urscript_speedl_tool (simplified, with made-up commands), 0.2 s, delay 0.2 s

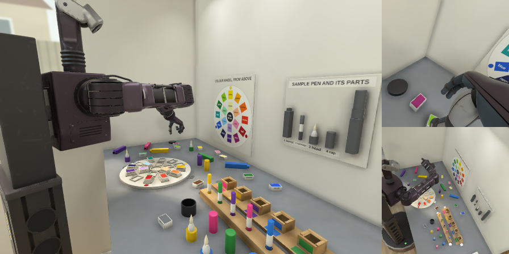R -95 247 1111, -14 96 24, 87 1 49, 44, tips 12 11 105, 20 67 105, 6 68 105, -9 34 55, -18 33 50. Base. Camera 349, 0 19 98, 100 1 0

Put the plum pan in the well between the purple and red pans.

speedl(in_tool([0.013, 0.013, 0.086, -0.09, 0.07, 0.21]), a=5)
rq_move(115)
set_thumb([0.000, 0.000, 0.000])
set_index([0.000, 0.000, 0.000])
set_middle([0.000, 0.000, 0.000])
set_ring([0.000, 0.000, 0.000])
set_little([0.000, 0.000, 0.000])
set_base([0.000, 0.000, 0.00])
